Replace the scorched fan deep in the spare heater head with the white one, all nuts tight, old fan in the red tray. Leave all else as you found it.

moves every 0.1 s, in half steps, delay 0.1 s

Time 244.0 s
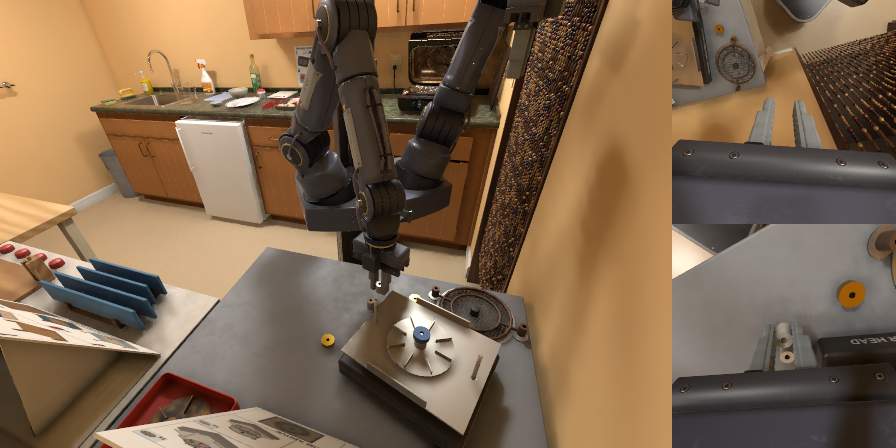C534 R514631374500600500577500436017e501507413 L577531402500600500564500577019e597493475

R510396479
R517408460
R531428434
R539450417
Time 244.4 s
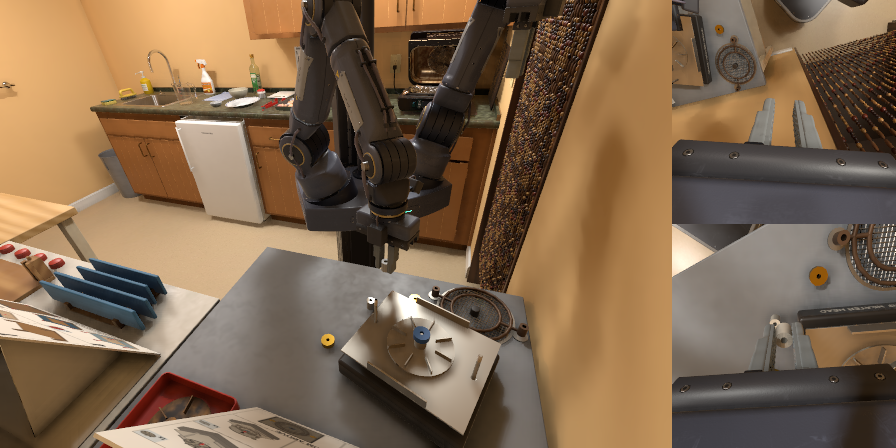C534 R517611368500600500577500436017e496500422 L577531402500600500564500577019e597493475

R543462406
R545466404
R545470404
R543478406e535560441
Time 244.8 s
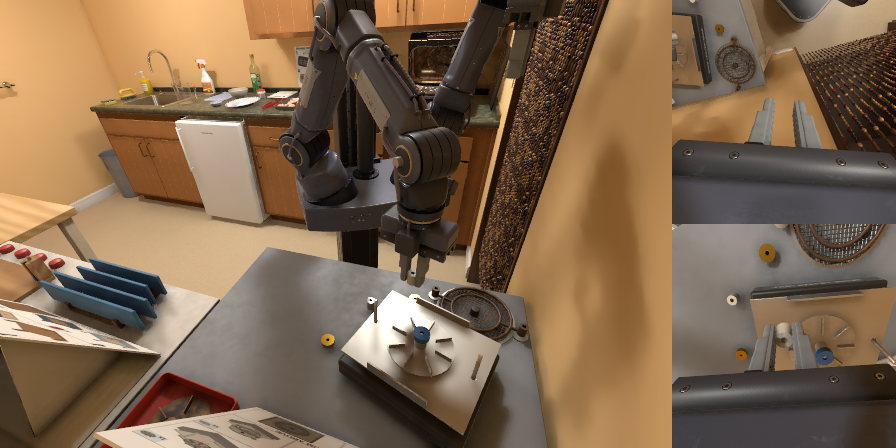C534 R526603348499600500577501436017e501506414 L577531402501600500564500577019e597493475

R543484404e535572436
R545488402e530586430
R540492413
R534496428
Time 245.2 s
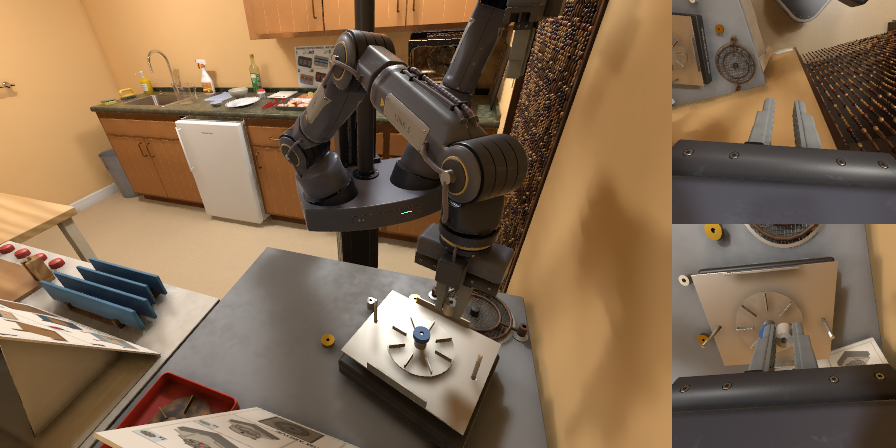C534 R535600328499600501577501436017e508521401 L577531402501600499564500577019e597493475

R529498436
R521514453
R513528470
R507522487
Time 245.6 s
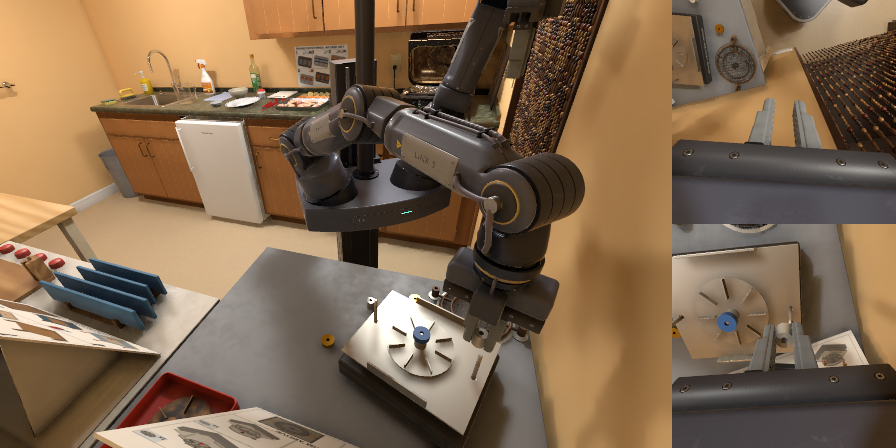C534 R541602316499600500577501436017e510540389 L577531402500600500564500577019e597493475

hold
hold
hold
R498506502
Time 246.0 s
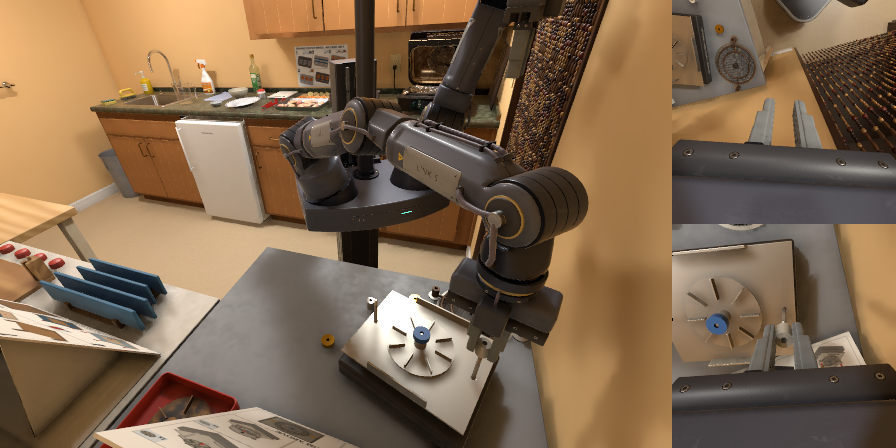C534 R542604315500600500577500436017e510544387 L577531402500600500564500577019e597493475

R498514502
R498518502
R498516502
R498516502
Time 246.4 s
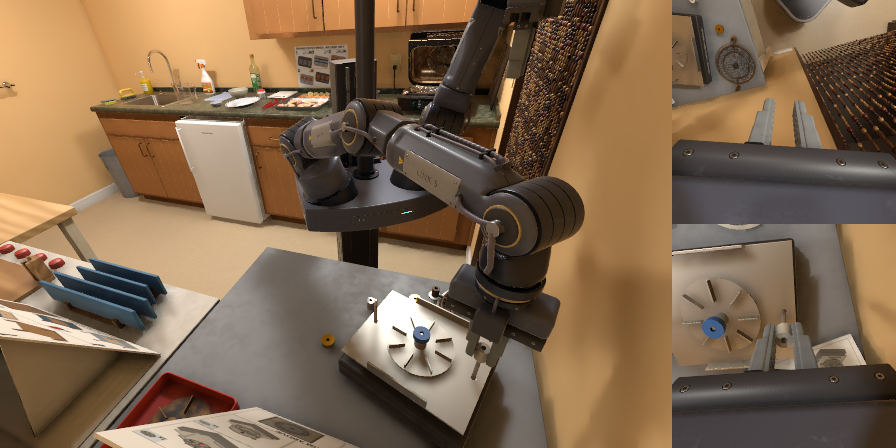C534 R542607314500600500577500436017e510545387 L577531402500600500564500577019e597493475

R498514502
R498510502
hold
hold
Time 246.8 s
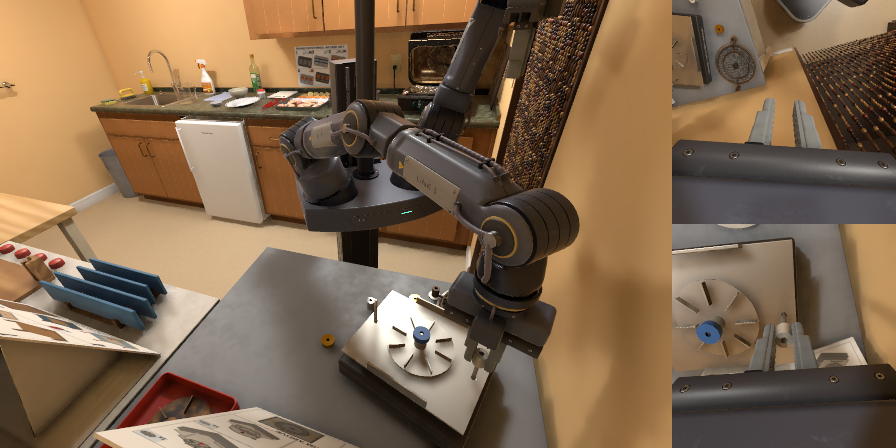C534 R542610314500600500577500436017e511545387 L577531402500600500564500577019e597493475

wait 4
R496498504
hold
hold
R498498502
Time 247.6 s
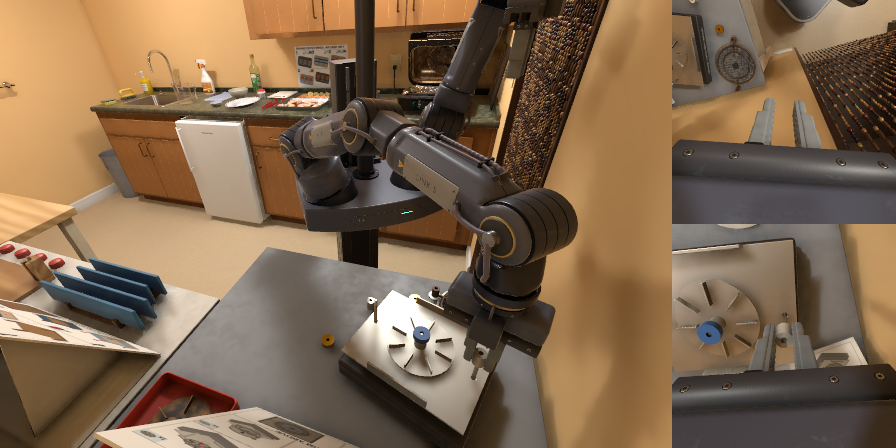C534 R541610315500600500577500436017e511544387 L577531402500600500564500577019e597493475

R498500502
R498512502
R498526502
R498538502
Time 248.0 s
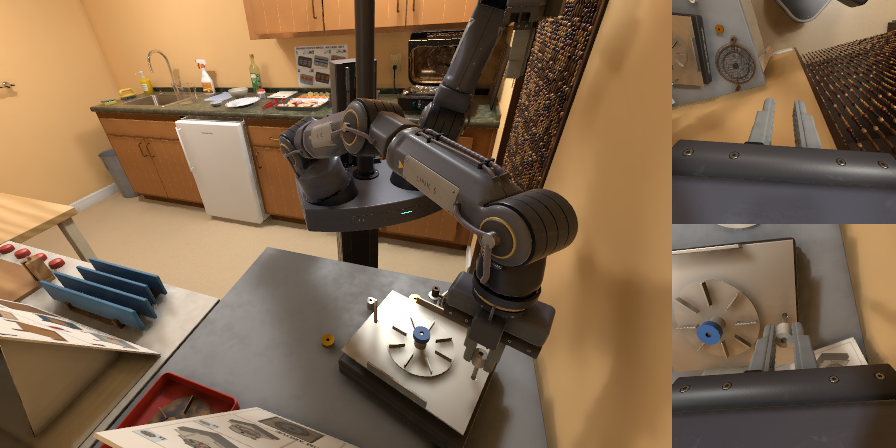C534 R541611315500600500577500436017e511545387 L577531402500600500564500577019e597493475

R498540502
R498534502
R498522502
R498510502
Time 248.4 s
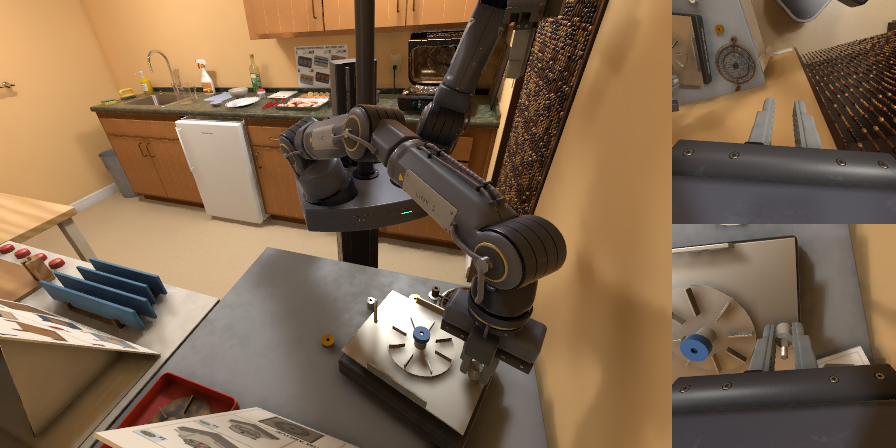C534 R541618315500600500577500436017e511547386 L577531402500600500564500577019e597493475

hold
hold
R498498502500500500521
hold
hold
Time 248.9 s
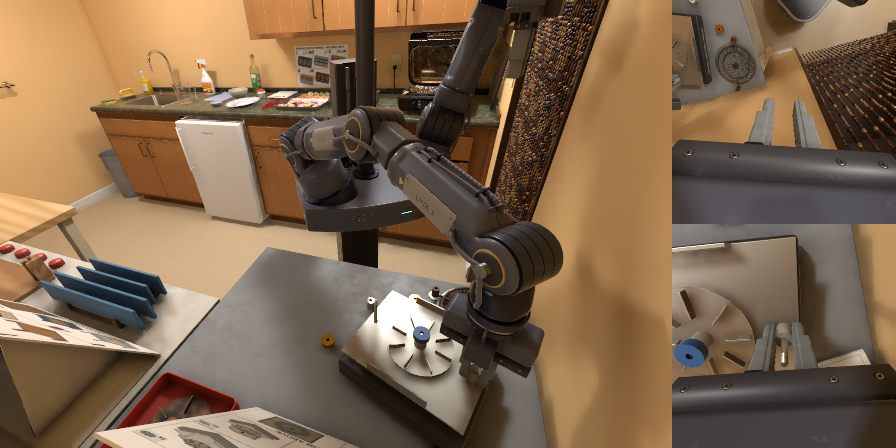C534 R541620315500600500577500436017e511548386 L577531402500600500564500577019e597493475

hold
hold
hold
R498496502
R498476502
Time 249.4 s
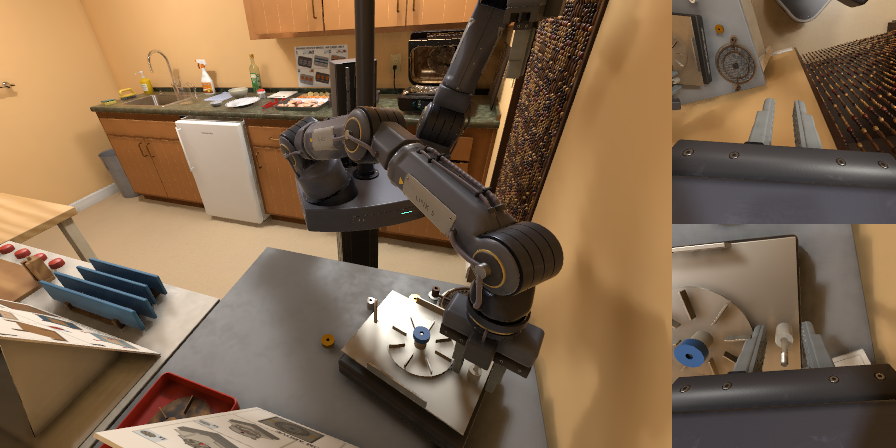C534 R541620315500600500577500436038e511548386 L577531402500600500564500577019e597493475

R498452504
R495424511
R488410520
R474434535
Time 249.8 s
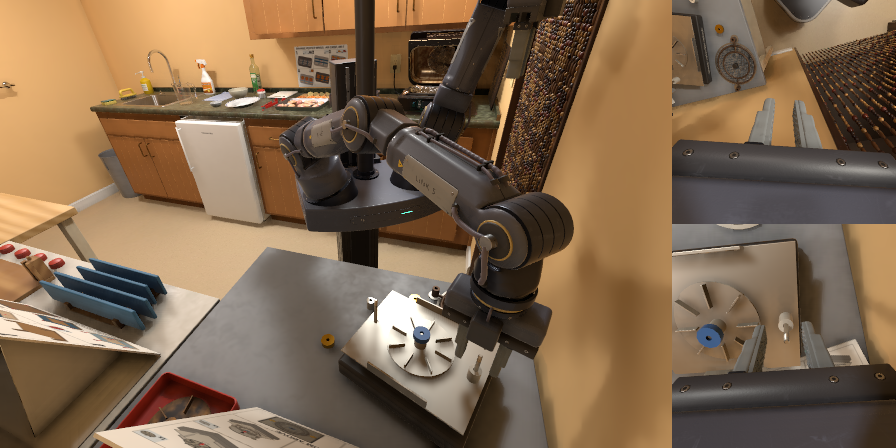C534 R541608315500600500577500436038e511544387 L577531402500600500564500577019e597493475

R464470555
R456488568
R449492580e481410563
R440496592e474412568
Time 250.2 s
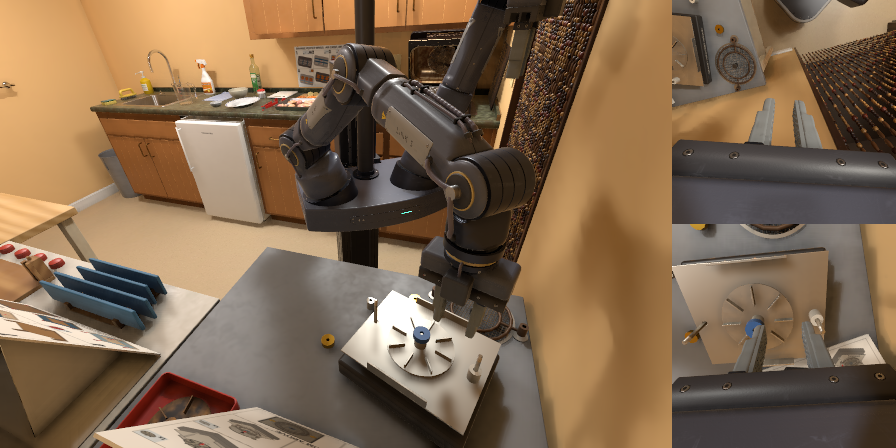C534 R534602327500600499577500436038e508525397 L577531402500600500564500577019e597493475

R439500596e468422566
R439502594e463434561
R439508594e460444557
R440516592e462454551
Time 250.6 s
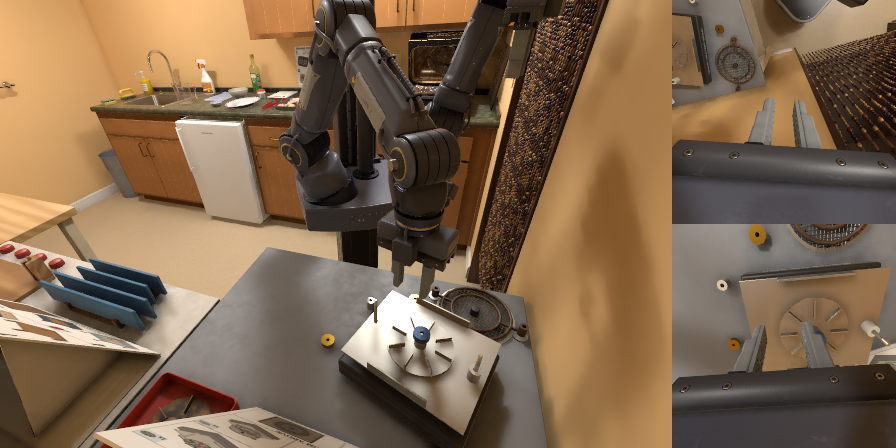C534 R521602346500600499577499436038e501508411 L577531402500600500564500577019e597493475

R444532587
R451542576
R461542561
R473530543
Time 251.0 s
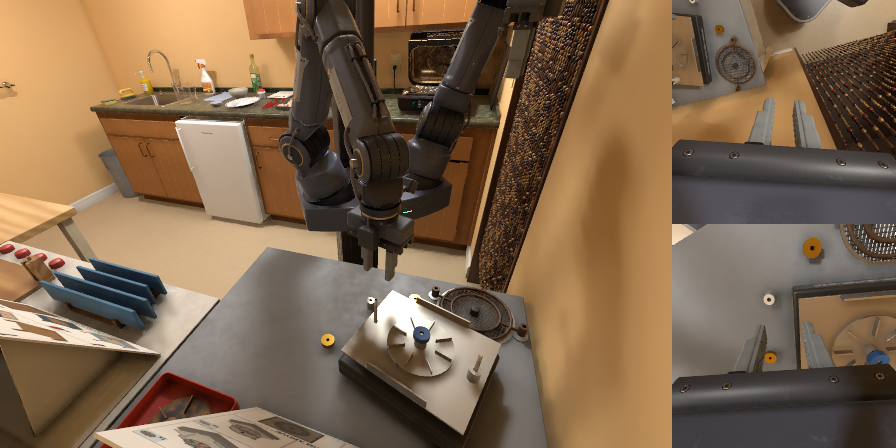C534 R510609363500600499577500436038e493500420 L577531402500600500564500577019e597493475

R486514522
R495504509
hold
hold
hold
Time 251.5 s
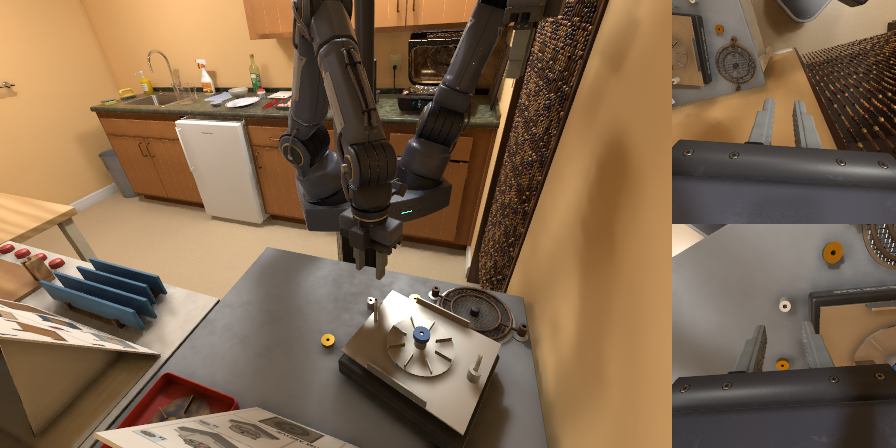C534 R508612367500600500577500436038e492499421 L577531402500600500564500577019e597493475

hold
R500500500
hold
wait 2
R500520502
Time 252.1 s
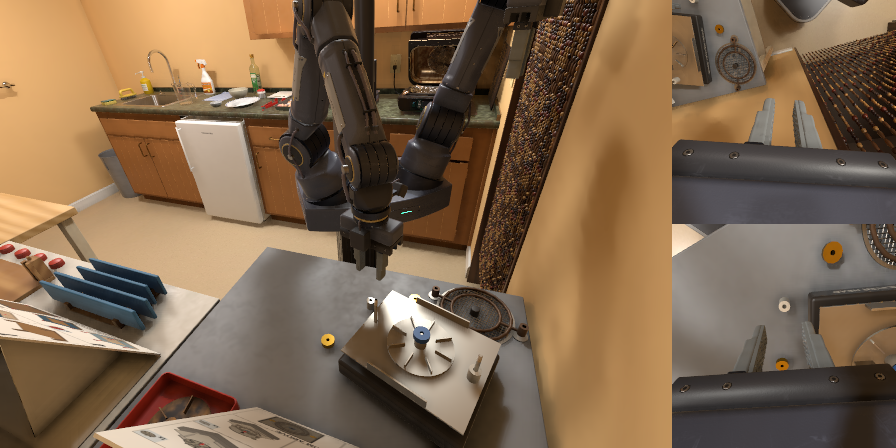C534 R508613367500600500577500436038e492499421 L577531402500600500564500577019e597493475

R500544500
R498568500
R498582500
R498584502
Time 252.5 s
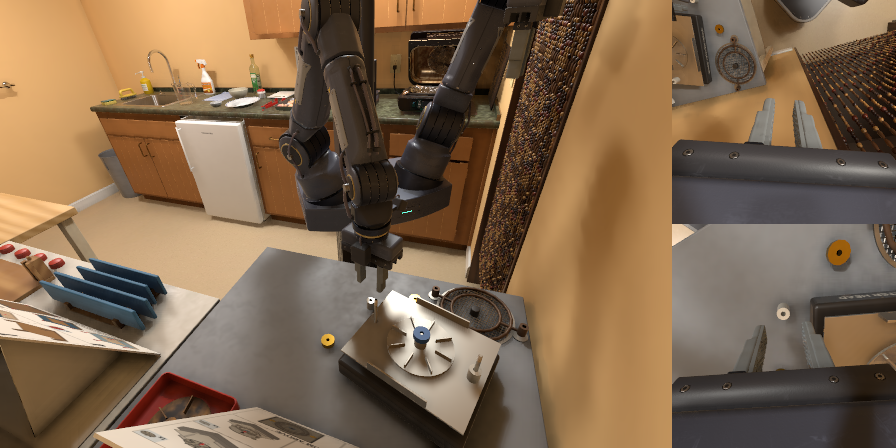C534 R508623366500600500577500436038e495503416 L577531402500600500564500577019e597493475

R500570502
R498548502
R498530502
R500512502
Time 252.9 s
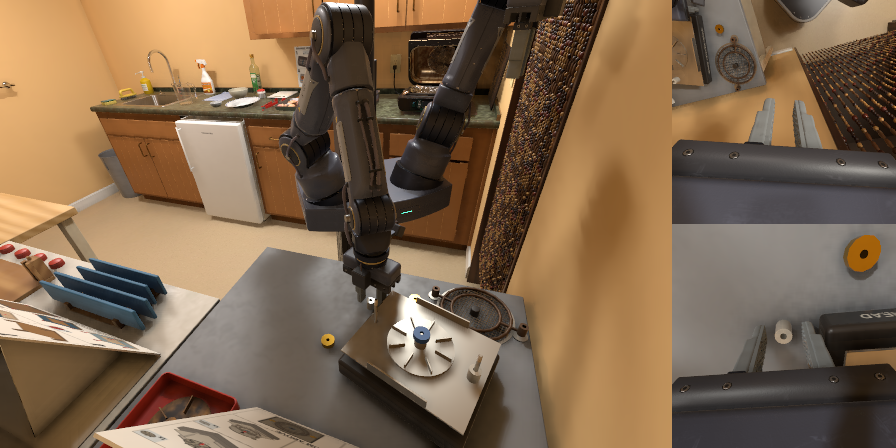C534 R508637366499600500577500436038e499511407 L577531402500600500564500577019e597493475

hold
hold
R498498502500500498462
hold
hold
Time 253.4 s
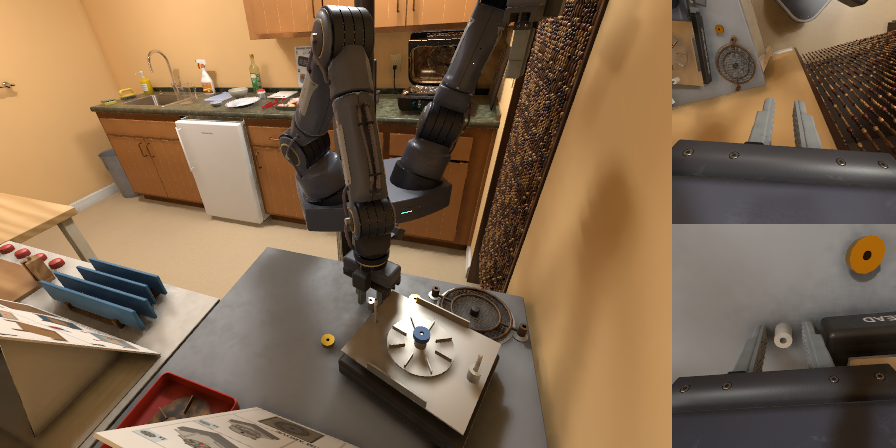C534 R508638367500600500577500436038e499511406 L577531402500600500564500577019e597493475

hold
hold
hold
hold
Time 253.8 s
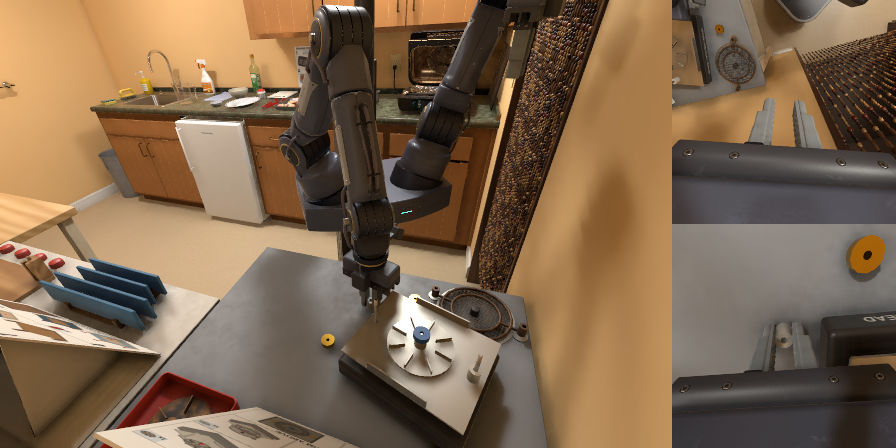C534 R508638367500600500577500436017e499511406 L577531402500600500564500577019e597493475

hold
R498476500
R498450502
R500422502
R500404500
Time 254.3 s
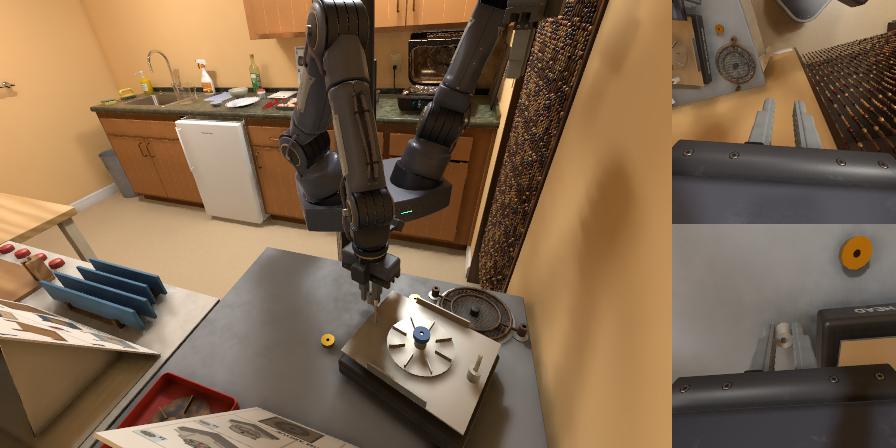C534 R508631367501600500577499436017e498508409 L577531402500600500564500577019e597493475

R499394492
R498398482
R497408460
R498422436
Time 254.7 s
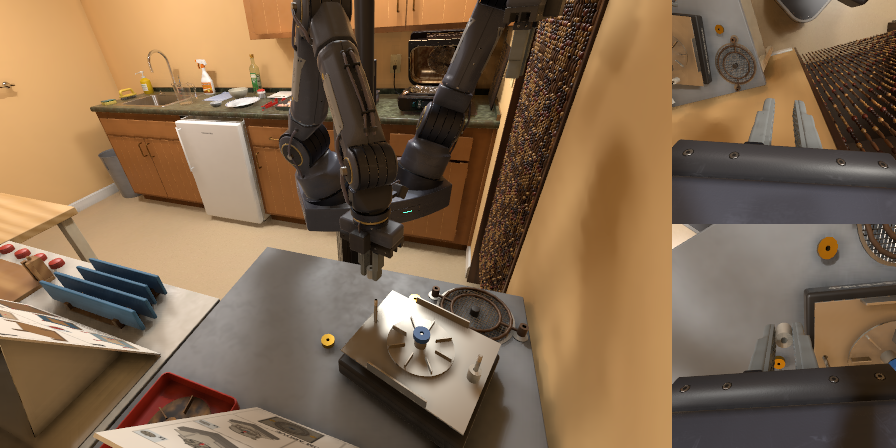C534 R508610364501600500577499436018e492500420 L577531402500600500564500577019e597493475

R498448416
R499474409
R498502430
R497522458
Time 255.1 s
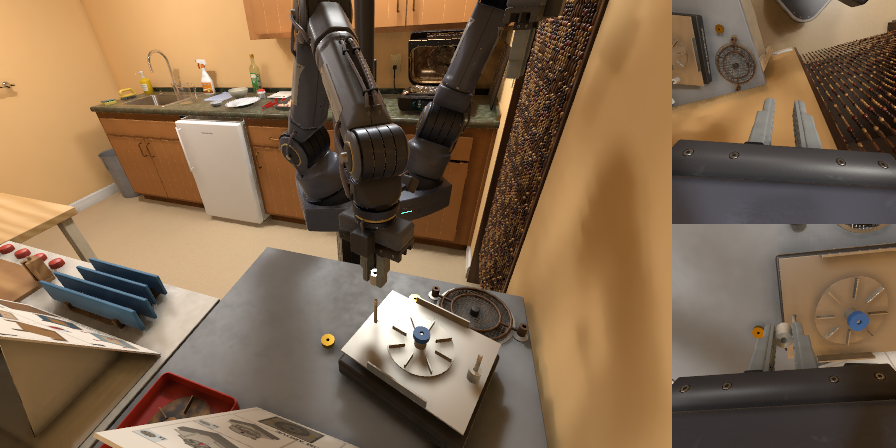C534 R508601346500600500577500436017e492503414 L577531402501600500564500577019e597493475

R498520486
R500508498
hold
hold
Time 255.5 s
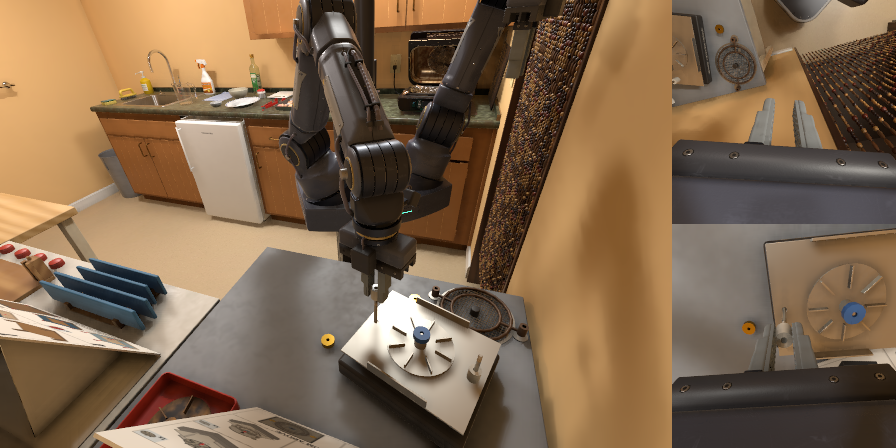C534 R508604343500600500577500436017e493506410 L577531402501600500564500577019e597493475

R498506502
R498514502
R500518502
R500518502
R500516502
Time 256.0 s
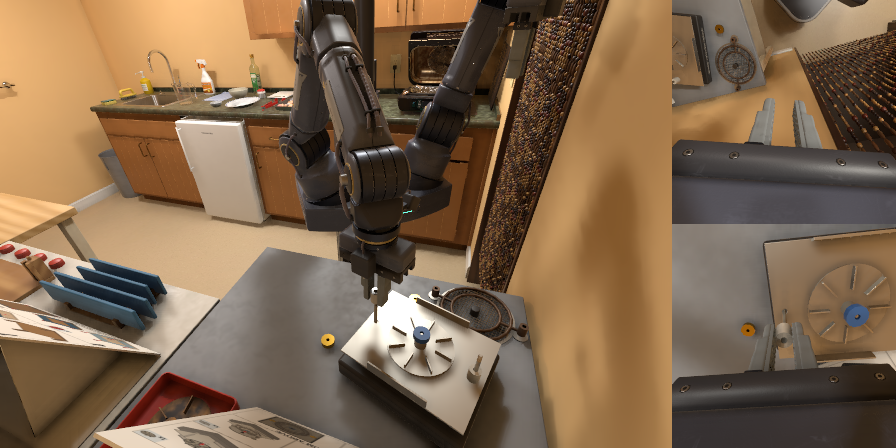C534 R508606343500600500577500436017e493507409 L577531402500600500564500577019e597493475

R498516502
hold
hold
hold
